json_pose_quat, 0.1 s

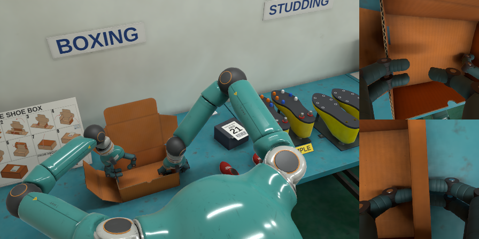R 498 -76 7, 38 -5 -92, -13 -99 0, 15, tips 0 -15 127, 12 18 129, -12 18 129. L 531 108 79, 4 -33 -94, -14 -94 32, 25, tips 0 21 130, 12 -20 131, -12 -20 131. Base. Camera -353 250 949, 74 -32 -59, -44 -90 -6
{"right": {"position": [0.498, -0.076, 0.007], "rotation": [0.013, 0.979, -0.064, 0.194], "gripper": 0.015, "thumb": [0.000, -0.015, 0.127], "index": [0.012, 0.018, 0.129], "middle": [-0.012, 0.018, 0.129]}, "left": {"position": [0.531, 0.108, 0.079], "rotation": [0.165, 0.984, -0.067, 0.029], "gripper": 0.025, "thumb": [0.000, 0.021, 0.130], "index": [0.012, -0.020, 0.131], "middle": [-0.012, -0.020, 0.131]}, "base": [0.000, 0.000, 0.000]}

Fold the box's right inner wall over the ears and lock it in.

{"right": {"position": [0.498, -0.076, 0.014], "rotation": [0.006, 0.984, -0.065, 0.165], "gripper": 0.019, "thumb": [0.000, -0.019, 0.129], "index": [0.012, 0.018, 0.130], "middle": [-0.012, 0.017, 0.129]}, "left": {"position": [0.531, 0.108, 0.077], "rotation": [0.167, 0.983, -0.066, 0.029], "thumb": [0.000, 0.021, 0.129], "index": [0.012, -0.021, 0.131], "middle": [-0.012, -0.020, 0.132]}}
